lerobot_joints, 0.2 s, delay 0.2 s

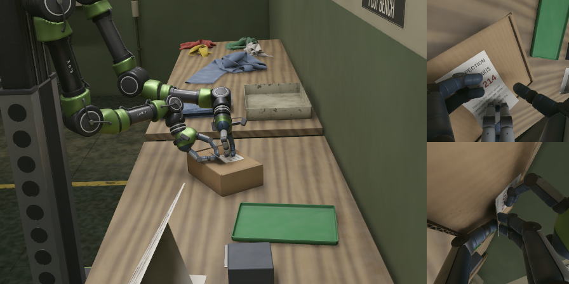R joints -44 3 87 -33 -94 37, 519 -24 102, 86 -23 -46, 51 43 74, 0, tips 0 -7 145, 12 6 147, -12 5 146. L joints -10 14 71 69 -76 80, 570 -27 96, 16 -48 -86, -8 -88 47, 44, tips 0 32 130, 12 -31 130, -12 -27 128. Torso joints 709. Base. Camera 662 -1807 819, -8 93 -35, 100 6 -5
{"right_j1.pos": -44.3, "right_j2.pos": 2.6, "right_j3.pos": 86.8, "right_j4.pos": -33.5, "right_j5.pos": -94.1, "right_j6.pos": 36.6, "right_grip.pos": 0, "right_thumb_x.pos": 0.0, "right_thumb_y.pos": -7.2, "right_thumb_z.pos": 144.9, "right_index_x.pos": 11.5, "right_index_y.pos": 5.6, "right_index_z.pos": 146.6, "right_middle_x.pos": -11.5, "right_middle_y.pos": 5.4, "right_middle_z.pos": 145.6, "left_j1.pos": -9.8, "left_j2.pos": 14.4, "left_j3.pos": 71.5, "left_j4.pos": 69.3, "left_j5.pos": -75.6, "left_j6.pos": 80.3, "left_grip.pos": 35, "left_thumb_x.pos": 0.0, "left_thumb_y.pos": 32.2, "left_thumb_z.pos": 129.6, "left_index_x.pos": 11.5, "left_index_y.pos": -31.0, "left_index_z.pos": 130.2, "left_middle_x.pos": -11.5, "left_middle_y.pos": -27.2, "left_middle_z.pos": 128.3, "t1.pos": 709.5, "forward.pos": 0.0, "left.pos": 0.0, "turn_left.pos": 0.0}

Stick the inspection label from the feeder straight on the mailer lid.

{"right_j1.pos": -44.2, "right_j2.pos": 2.6, "right_j3.pos": 86.9, "right_j4.pos": -33.4, "right_j5.pos": -94.2, "right_j6.pos": 36.5, "right_grip.pos": 0, "right_thumb_x.pos": 0.0, "right_thumb_y.pos": 0.2, "right_thumb_z.pos": 141.8, "right_index_x.pos": 11.5, "right_index_y.pos": -4.0, "right_index_z.pos": 141.5, "right_middle_x.pos": -11.5, "right_middle_y.pos": -2.5, "right_middle_z.pos": 141.6, "left_j1.pos": -7.2, "left_j2.pos": 18.6, "left_j3.pos": 64.3, "left_j4.pos": 71.5, "left_j5.pos": -77.7, "left_j6.pos": 76.1, "left_grip.pos": 38, "left_thumb_x.pos": 0.0, "left_thumb_y.pos": 32.5, "left_thumb_z.pos": 129.6, "left_index_x.pos": 11.5, "left_index_y.pos": -31.2, "left_index_z.pos": 130.2, "left_middle_x.pos": -11.5, "left_middle_y.pos": -34.5, "left_middle_z.pos": 132.8, "t1.pos": 708.7, "forward.pos": 0.0, "left.pos": -0.1, "turn_left.pos": 0.0}
